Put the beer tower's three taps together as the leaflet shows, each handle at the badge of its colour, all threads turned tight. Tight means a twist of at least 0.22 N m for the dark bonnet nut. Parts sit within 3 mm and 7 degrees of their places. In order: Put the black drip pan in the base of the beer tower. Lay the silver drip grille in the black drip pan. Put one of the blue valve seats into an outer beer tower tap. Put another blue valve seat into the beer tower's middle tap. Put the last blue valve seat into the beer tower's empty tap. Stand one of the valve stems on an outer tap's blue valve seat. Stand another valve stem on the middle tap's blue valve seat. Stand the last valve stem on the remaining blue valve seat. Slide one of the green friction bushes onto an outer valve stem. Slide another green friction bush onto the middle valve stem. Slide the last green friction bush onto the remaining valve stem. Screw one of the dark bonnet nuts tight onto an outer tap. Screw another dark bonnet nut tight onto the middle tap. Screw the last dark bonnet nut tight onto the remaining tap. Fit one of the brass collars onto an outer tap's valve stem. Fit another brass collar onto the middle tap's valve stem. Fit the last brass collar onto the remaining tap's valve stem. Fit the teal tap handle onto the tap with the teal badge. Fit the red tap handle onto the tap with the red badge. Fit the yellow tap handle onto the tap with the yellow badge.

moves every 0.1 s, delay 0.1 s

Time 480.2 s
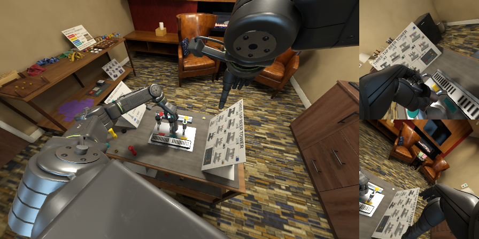C551 R529553315500600500550500587081t513490603i518589604m503590605r489590602l476588586e569488242 L484642367500600500406500534031t514483605i520439606m504440606r492464547l482465543e418588320

Lt499502500i499499500m500498500
Lt499505500i500495500m500495500r500501501l500501501
Lt500509499i500489499m500489499r500502503l500500502
Lt500509500i501489500m501489500r500501505l500501503
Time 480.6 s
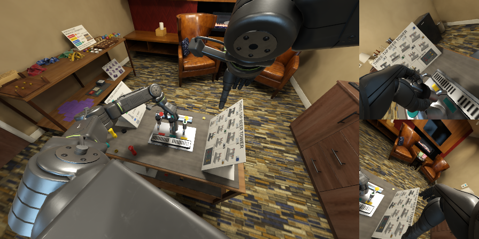C551 R529553315500600500550500587081t513490603i518589604m503590605r489590602l476588586e570488242 L484642367500600500406500534041t513488604i519434606m504434605r492465548l482465544e418588320

Li501494500m501493500l501502503
Lr500500502l501501504
Lr500500503l500501503
Ll500500503
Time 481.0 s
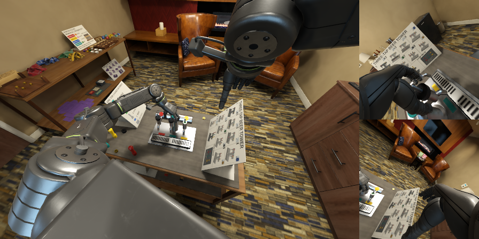C551 R529553315500600500550500587081t513490603i518589604m503590605r489590602l476588586e570488242 L484642367500600500406500534054t513494605i520427606m505427605r492466552l482467548e418588320

hold
Lr500500502
hold
L501499499500498500500
L501499499501486500500
L501499498501473501500e480493491
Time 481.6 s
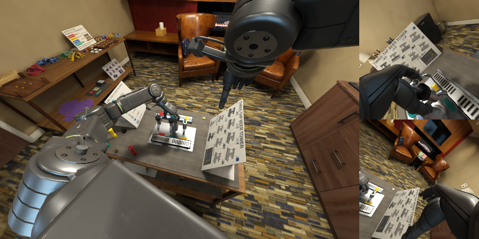C551 R529553315500600500550500587081t513490603i518589604m503590605r489590602l476588586e570488242 L484642367500600500405500532054t513494605i520427606m505427605r492466555l482467550e417587320

L500499498501464500500
L500499498500461500500
L500499498500460499500
L501499498500460499500
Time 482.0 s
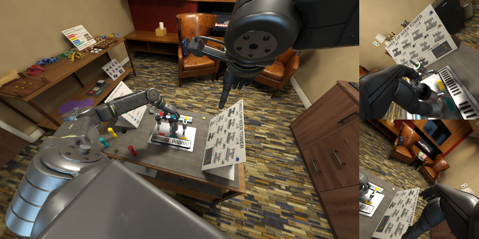C551 R529553315500600500550500587081t513490603i518589604m503590605r489590602l476588586e570488242 L484642367499600500401499489054t513494605i520427606m505427605r492466555l482467550e409584316

L501499498501461499500
L501498499501463499500
L501498499501474499500
hold
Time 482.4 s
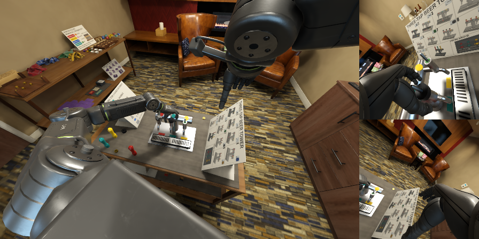C551 R529553315500600500550500587081t513490603i518589604m503590605r489590602l476588586e570488242 L484642367500600500417500445054t513494605i520427606m505427605r492466555l482467550e405583313

hold
hold
hold
hold
hold
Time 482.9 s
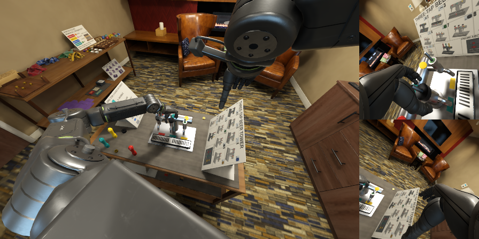C551 R529553315500600500550500587081t513490603i518589604m503590605r489590602l476588586e570488242 L484642367500600501421500439054t513494605i520427606m505427605r492466555l482467550e405583313

L500499497
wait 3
Lt500498500i500501500m500503500
Lt500495500i500504500m500505500
Lm500505500
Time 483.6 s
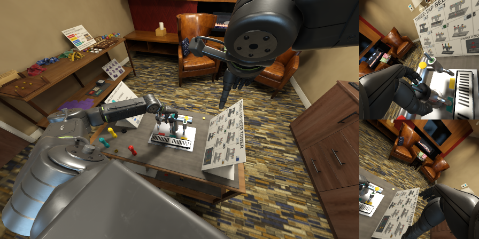C551 R529553315500600500550500587081t513490603i518589604m503590605r489590602l476588586e570488242 L484642367500600501421500439050t513492605i520429606m505430605r492466555l482467550e405583313

Lt500496500i500504500m500505500
Lt500496500i500504500m500505500
Lt500496500i500505500m500505500
Lt500496500i500505500m500505500
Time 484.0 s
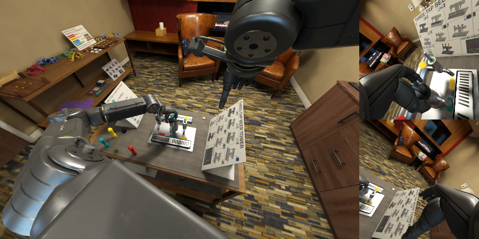C551 R529553315500600500550500587081t513490603i518589604m503590605r489590602l476588586e570488242 L484642367500600501420500439039t513487605i520434606m505436605r492466555l482467550e405583313

Lt500496500i500506500m500505500
Lt500496500i500506500m500505500
Lt500496500i500506500m500501500
Lt500495500i500502500
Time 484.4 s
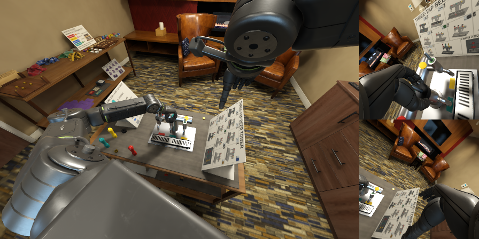C551 R529553315500600500550500587081t513490603i518589604m503590605r489590602l476588586e570488242 L484642367500600501421500439030t513482605i520440606m505440606r492466555l482467550e405583313

Lt500494499i499504499m500504499
Lt501482495i498511497m500511496r500500498l500500498
Lt503471489i498517494m500517493
L500499499500501500500t503468487i498519493m500518492r500500497l501500498
L501499499499506500500t503468487i497519494m500518493l501500498
L501499499499511500500r500500498
L501499498500515500500r500500498l500500498
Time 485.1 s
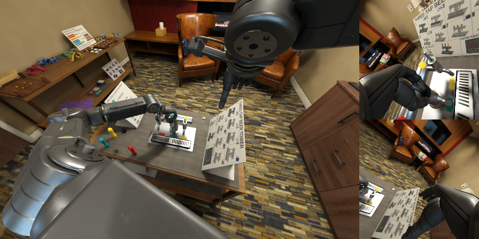C551 R529553315500600500550500587081t513490603i518589604m503590605r489590602l476588586e570488242 L484642367500600500418500443026t514481604i520442605m505442605r492466552l483467547e405582313

L501499498500516500500r500500498l500500498
L501499498500517500500
L501499498500517500500t500468487r500500498l500500498
L501499498500518500500
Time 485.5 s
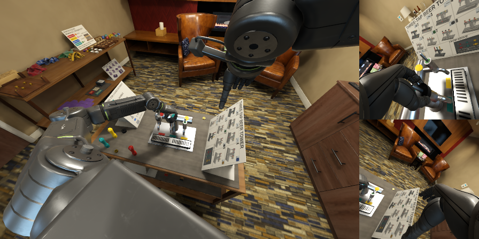C551 R529553315500600500550500587081t513490603i518589604m503590605r489590602l476588586e570488242 L485642367500600500408500460026t516481604i519441605m505442605r492466550l482467545e407582314

L501499497500518500500
L501499497500519500500t498467487r499499499l500499499
L500499497500520500500
L500499498500521500500
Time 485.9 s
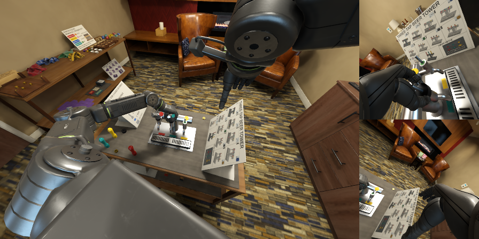C551 R529553315500600500550500587081t513490603i518589604m503590605r489590602l476588586e570488241 L485642367500600500402500482026t517481605i519442605m505443605r492466548l482466544e409584315

L500499498500521500500t496467486i499518494r500499499l500499499
L500499498500517500500
L500499498500512500500t494467486r500499499
L500499498500509500500
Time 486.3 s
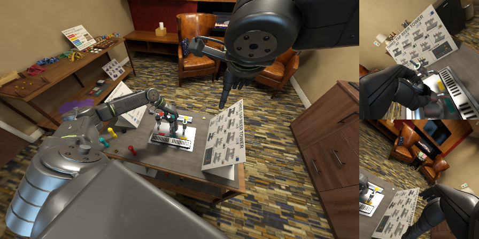C551 R529553315500600500550500587081t513490603i518589604m503590605r489590602l476588586e569488242 L484642367500600499400500505026t518481604i519442605m505443605r492465547l482465543e412585317

L500499498500508500500
L500499498500499500500t493468486m499516493
hold
hold
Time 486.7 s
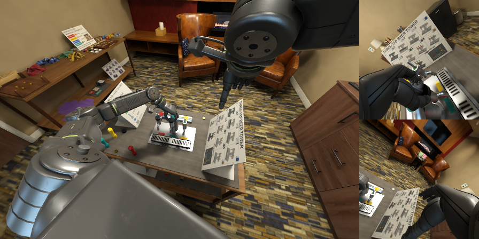C551 R529553315500600500550500587081t513490603i518589604m503590605r489590602l476588586e569488242 L484642367500600499400500508026t517481604i519442605m505443605r492464547l482465542e413585317

Lt493468486
hold
L501499499500501500500
L501499499500506500500
L500499499500512500500t493468487i499517495
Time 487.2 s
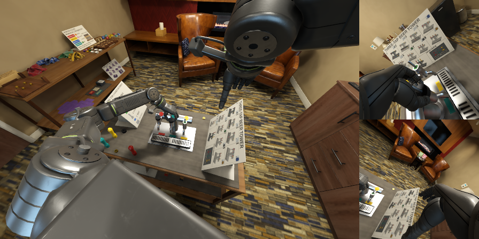C551 R529553315500600500550500587081t513490603i518589604m503590605r489590602l476588586e570488242 L485642367500600499400500507026t516481604i519442605m504442605r492464547l482465542e413586318

L500499499500515500500
L501499500501516500500
L501499500501517500500t491468487
L501499500500516500500e513499508
